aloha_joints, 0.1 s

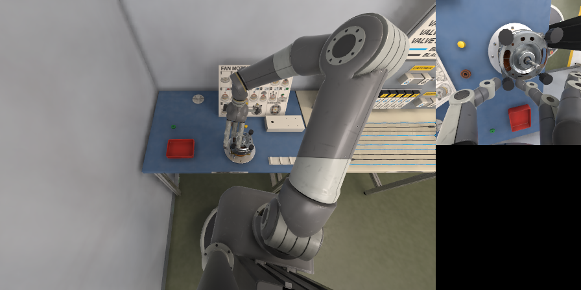R joints 9 41 39 110 -43 57 -153, 492 189 138, -16 -1 -99, -99 -4 17, 29, tips 0 -27 175, 30 119 162, 0 25 178, -30 124 157. Torso joints 873. Base. Camera 3 170 873, 46 10 -88, 21 -98 0
[0.158, 0.716, 0.672, 1.915, -0.752, 1.001, -2.673, 0.19, 0.000, -0.027, 0.175, 0.030, 0.119, 0.162, 0.000, 0.025, 0.178, -0.030, 0.124, 0.157, 0.873, 0.000, 0.000, 0.000]

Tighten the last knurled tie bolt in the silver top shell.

[0.158, 0.715, 0.671, 1.916, -0.750, 0.999, -2.668, 0.13, 0.000, -0.023, 0.176, 0.030, 0.125, 0.157, 0.000, 0.020, 0.178, -0.030, 0.124, 0.157, 0.873, 0.000, 0.000, 0.000]
